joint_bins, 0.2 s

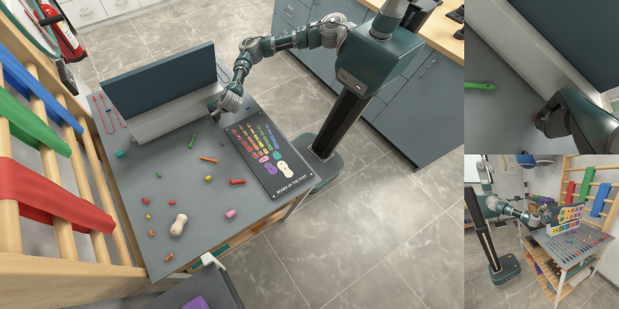R joints 62 44 -67 90 38 -112 119, 570 -292 831, 0 1 -100, 10 -100 -1, 0, tips 14 40 124, 17 51 126, 7 44 68, -10 41 60, -22 40 55. Torso joints 638. Base. Camera 878 309 1692, -26 -41 -88, -82 58 -2

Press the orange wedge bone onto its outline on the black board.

126 128 128 127 127 130 128 0 128 128 128 128 128 128 128 128 128 128 128 128 128 128 128 128 128 128 128
